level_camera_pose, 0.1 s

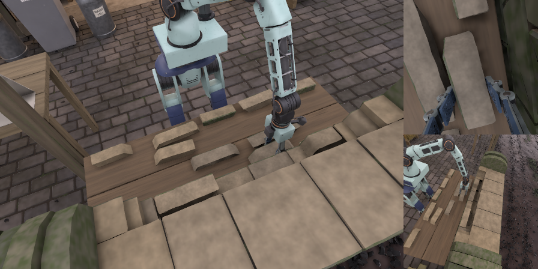R 212 861 516, 0 100 0, 39 0 -92, 59. Base. Camera 919, -8 81 58, 100 10 0
R553715379500600500539500408059 B500500500

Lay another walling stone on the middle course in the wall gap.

R553702378500600500539500408045
